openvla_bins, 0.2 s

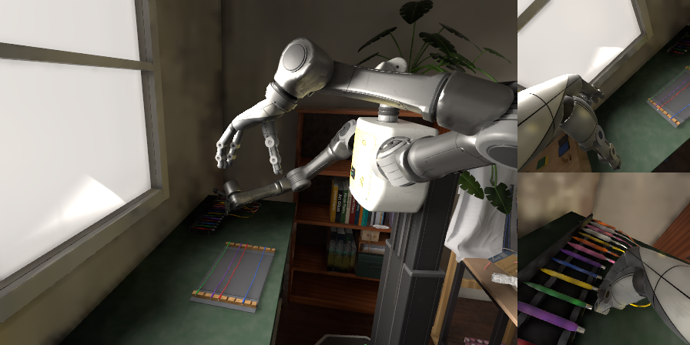R -175 231 1639, -27 90 34, 23 -28 93, 0, tips 18 44 123, 20 58 124, 7 48 68, -11 47 60. L -14 -18 649, -2 96 28, 93 12 -35, 104, tips 9 10 133, 25 -112 135, 6 -113 135, -11 -113 131. Base. Camera 718, 2 -96 -29

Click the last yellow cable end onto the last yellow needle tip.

128 128 128 128 128 128 0 129 128 128 128 128 128 128 128 128 128 128 128 128 128 128 128 128 128 255 128 128 128 128 128 128 128 128 128 128 128 128 128 128 128
